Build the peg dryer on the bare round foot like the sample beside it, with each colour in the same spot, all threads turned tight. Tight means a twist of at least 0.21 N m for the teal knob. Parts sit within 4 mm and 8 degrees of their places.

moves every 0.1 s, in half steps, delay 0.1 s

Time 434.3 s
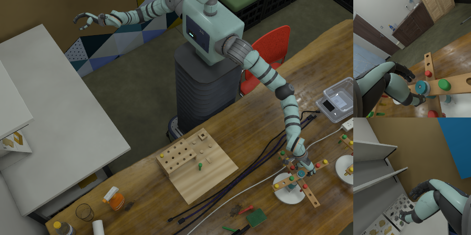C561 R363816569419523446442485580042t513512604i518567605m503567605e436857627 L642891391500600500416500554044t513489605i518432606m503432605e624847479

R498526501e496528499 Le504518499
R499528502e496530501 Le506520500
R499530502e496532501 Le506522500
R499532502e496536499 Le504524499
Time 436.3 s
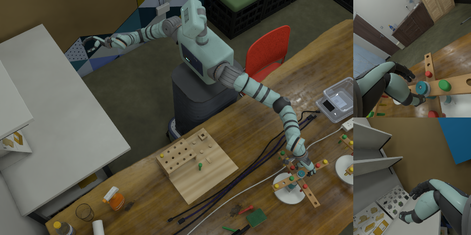C561 R362860569419523446442485580042t513512604i518567605m503567605e430902628 L642891391500600500416500554044t513489605i518432606m503432605e625873474

R501528502e492532500 Le495518494
R501524502e494528500 Le495514494
R501522504e496524501 Le497512497
R501520504e496522501 L501498502e497510497
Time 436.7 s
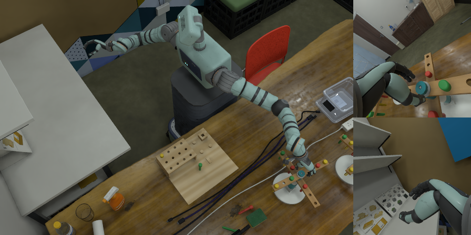C561 R363866569419523446442485580042t513512604i518567605m503567605e429907628 L642891391500600500416500554044t513489605i518432606m503432605e625876473

R501514502e496518501 Le497510497
R501512502e496514501
R501508502e498510501 L499500502
R501504502
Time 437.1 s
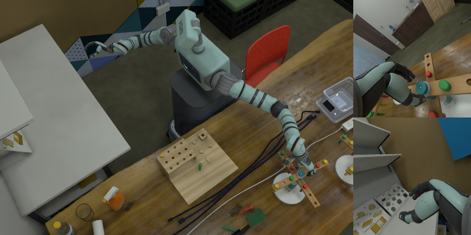C561 R363870569419523446442485580042t513512604i518567605m503567605e428911628 L642891391500600501416500554044t513489605i518432606m503432605e624878472

hold
R501500504
hold
hold
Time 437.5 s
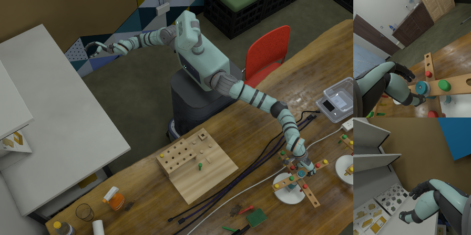C561 R363870569419523446442485580042t513512604i518567605m503567605e428912629 L642891391500600501416500554044t513489605i518432606m503432605e624878472

L499494502
L495474503t500495500i500505500m500505500
L486456504498504499500
L459466511495518503500t500495500i500505500m500505500
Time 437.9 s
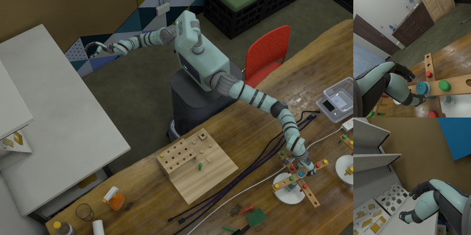C561 R363870569419523446442485580042t513512604i518567605m503567605e428912629 L642889391500600500416500554043t513488605i518433606m503433605e624877471

L428490517494532507500t500499500i500501500m500501500
L404516522491544510500t500493499i500505499m500502500
L389534524490550512500t500499500i500502500
L383544522490550512500t500495499i500504499
